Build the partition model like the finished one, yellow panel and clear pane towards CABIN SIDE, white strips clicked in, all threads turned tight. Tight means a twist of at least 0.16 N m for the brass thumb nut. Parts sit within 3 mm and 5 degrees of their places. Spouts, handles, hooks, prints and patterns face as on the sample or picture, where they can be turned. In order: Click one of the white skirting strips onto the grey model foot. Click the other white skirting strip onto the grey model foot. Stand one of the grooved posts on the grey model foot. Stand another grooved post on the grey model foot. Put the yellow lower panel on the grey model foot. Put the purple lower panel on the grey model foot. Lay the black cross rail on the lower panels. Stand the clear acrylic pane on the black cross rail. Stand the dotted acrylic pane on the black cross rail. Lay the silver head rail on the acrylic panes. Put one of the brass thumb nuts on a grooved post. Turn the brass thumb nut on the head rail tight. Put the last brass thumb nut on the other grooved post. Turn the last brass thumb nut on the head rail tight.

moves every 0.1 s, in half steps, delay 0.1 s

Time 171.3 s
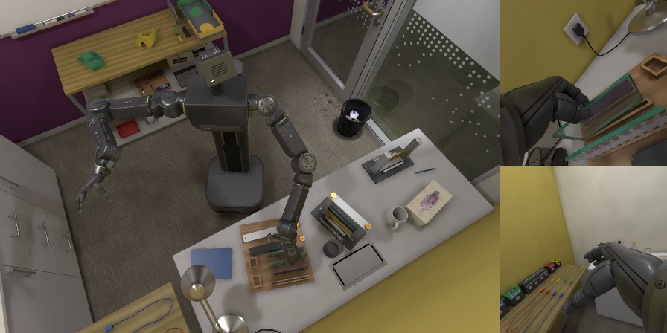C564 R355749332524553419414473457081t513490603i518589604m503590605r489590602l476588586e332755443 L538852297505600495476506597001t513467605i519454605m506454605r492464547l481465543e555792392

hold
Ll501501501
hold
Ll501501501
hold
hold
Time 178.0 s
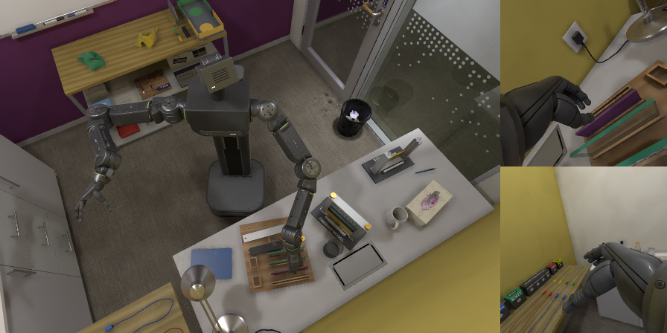C564 R356749321524553419414474457081t513490603i518589604m503590605r489590602l476588586e334755432 L540849287502600495483505598015t513474605i520448605m505447605r492466555l483468550e558790382

hold
hold
L499494507
hold
hold
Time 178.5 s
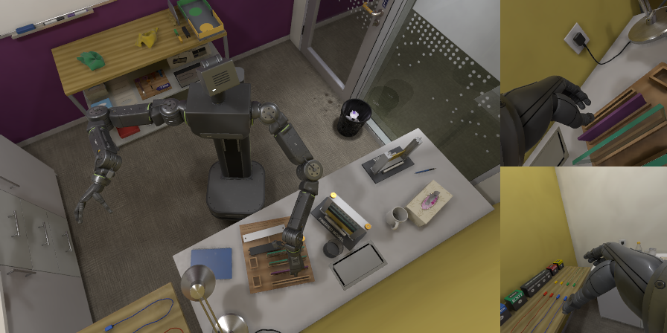C564 R357748322524552418414473457081t513490603i518589604m503590605r489590602l476588586e334755431 L540848287503600494483506598015t513474605i520448606m505447605r492466555l483468550e560789381

hold
hold
hold
hold
hold
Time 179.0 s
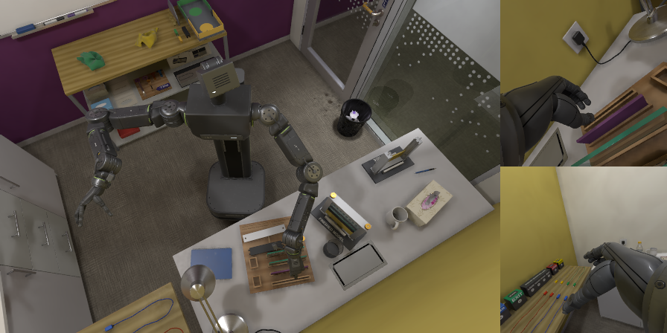C564 R357749320524553419414473457081t513490603i518589604m503590605r489590602l476588586e334755431 L540849285502600495483505598015t513474605i520448606m505447605r492466555l483468550e559790380

hold
hold
L499512507504500501500
L498526512509500502500
L500540510510498503500
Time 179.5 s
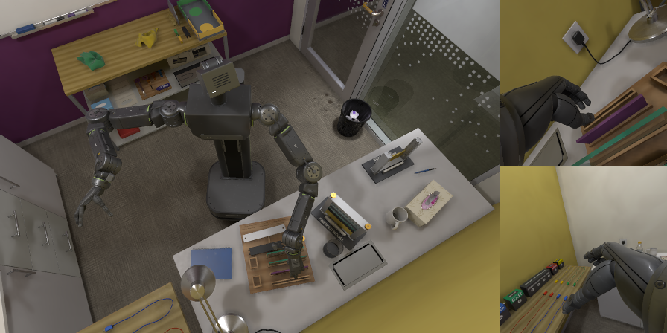C564 R357749319524553419414474457081t513490603i518589604m503590605r489590602l476588586e334755430 L540849285502600495483505598015t513474605i520448606m505447605r492466555l483468550e559790380

L501542506
L500530503
hold
hold
L502500504
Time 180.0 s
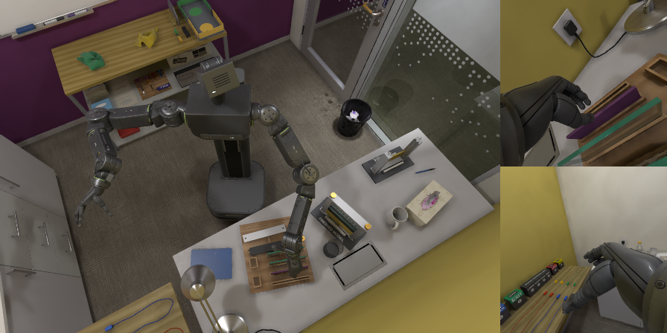C564 R357749319524553419414473457081t513490603i518589604m503590605r489590602l476588586e334755430 L539857286501600500483500598015t513474605i520448606m505447605r492466555l483468550e556792379

hold
hold
L503512503500502500500
L502524504
L503534505499502502500
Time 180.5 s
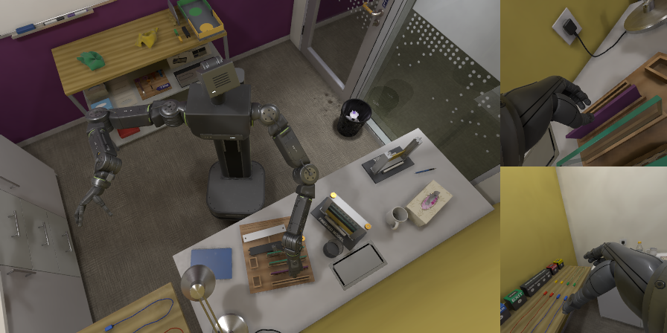C564 R357749319524553419414473457081t513490603i518589604m503590605r489590602l476588586e334755430 L540858286501600500483500599015t513474605i520448606m505447605r492466555l483468550e556792379

L502536504
L502534504
L500528503
L500518503
hold
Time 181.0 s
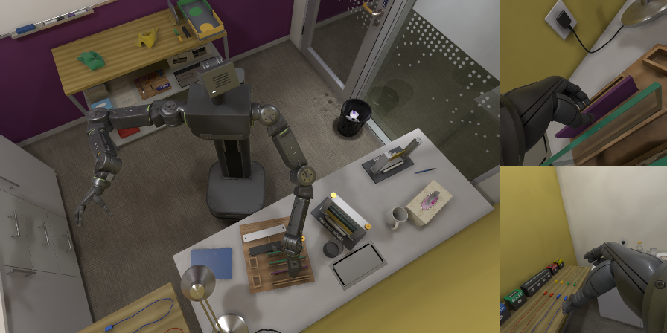C564 R357749319524553419414473457081t513490603i518589604m503590605r489590602l476588586e334755430 L540865287500600500484500599015t513474605i520448606m505447605r492466555l483468550e553795379

hold
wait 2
Lt500494500i500506500m500505500
hold
Lt500494500i500506500m500505500
Lt500494500i500506500m500505500
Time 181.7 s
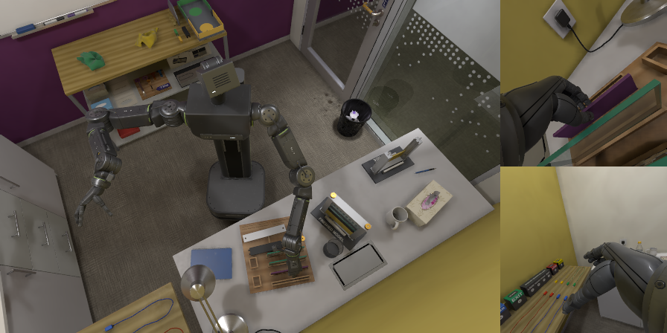C564 R357749319524553419414473457081t513490603i518589604m503590605r489590602l476588586e334755430 L540866287500600500484500599007t513471605i520452606m505451605r492466555l483468550e552796379

Lt500499499i500501499m500505500
Lt500496499i499504499m500501500
Lt501490497i499505498m500502498r500500499
Lt501485495i499507498m500503497r500500497l500500498
Lt501483494i498509497m499506497
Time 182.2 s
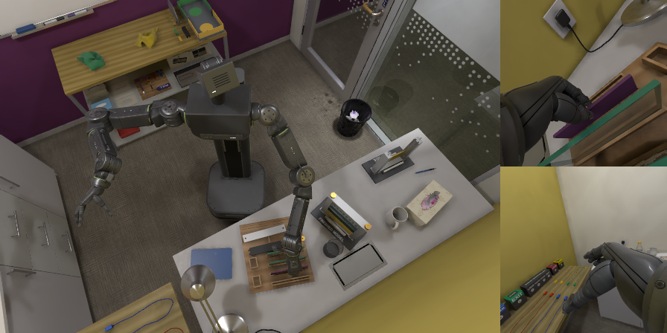C564 R357749319524553419414473457081t513490603i518589604m503590605r489590602l476588586e334755430 L540866287500600500484500599003t513469605i520454606m505454606r492466555l483468550e552796379

Ll501500498
Lt501485494i497509496r499500498l501500498
Lm500506497r499500498
Lr500500498l500500498
hold
Lr500500498l500500498
hold
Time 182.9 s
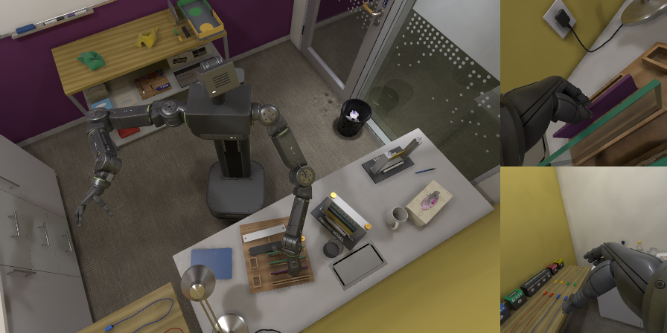C564 R357749319524553419414473457081t513490603i518589604m503590605r489590602l476588586e334755430 L540866287500600500483500599001t512468605i520454606m505454605r492466550l482468545e552796379

L500496503
L500484503r500499498l500499499
L500470503
L500456503
L500444503
L500422503
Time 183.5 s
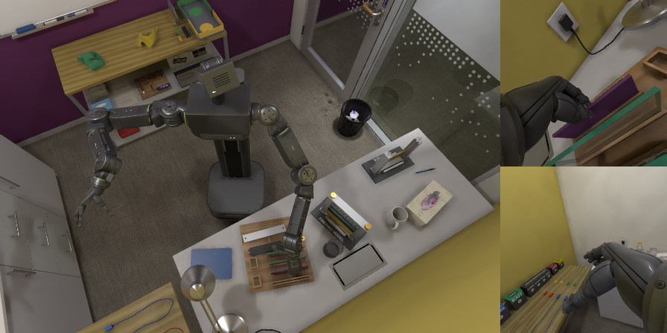C564 R357749319524553419414473457081t513490603i518589604m503590605r489590602l476588586e334755430 L540862287500600500483500599001t512468605i520454606m505454605r492465548l482467544e554794379

L499402502e534458499
L499382502502500501500
L500374503
L500368503
L500366503
